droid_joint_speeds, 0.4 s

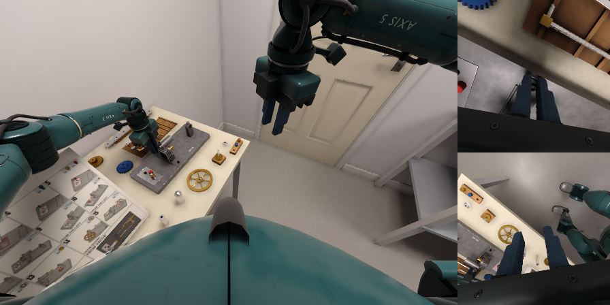R joints 101 33 -82 109 -76 99 -40, 395 -93 343, -1 0 -100, -88 -47 1, 28. L joints 72 31 -95 44 -86 69 89, 585 310 41, -2 -8 -100, 97 -23 0, 9. Torso joints 488. Base. Head 0 50. Camera 107 0 592, 64 0 -77, 0 -100 0

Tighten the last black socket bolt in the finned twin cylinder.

[0.00, 0.00, 0.00, 0.00, 0.00, 0.00, 0.00, 0.75, 0.00, -0.18, 0.01, -0.27, -0.05, 0.16, -2.31, 1.00, 0.000, 0.000, 0.000, 0.000, 0.00, 0.00]
